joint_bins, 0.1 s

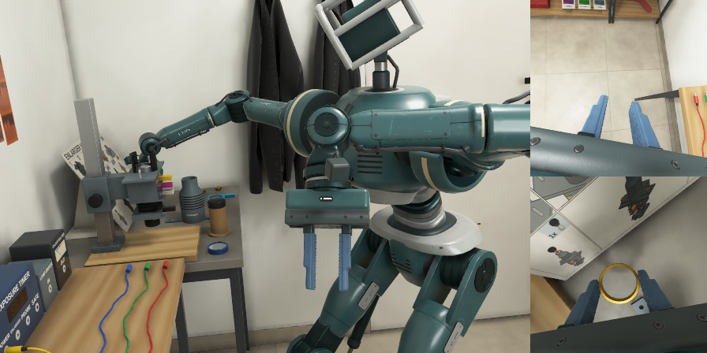R joints -30 97 10 72 -86 62 -140, 385 -677 57, 14 -18 -97, -80 -60 0, 55. L joints 124 59 -114 108 -102 90 -90, 497 354 239, 36 35 -87, 70 -71 0, 32. Torso joints 263. Base. Camera 884 834 562, -51 -81 -27, -83 55 -7

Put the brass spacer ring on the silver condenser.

149 125 126 128 123 149 122 105 128 128 128 128 128 128 128 74 128 128 128 128
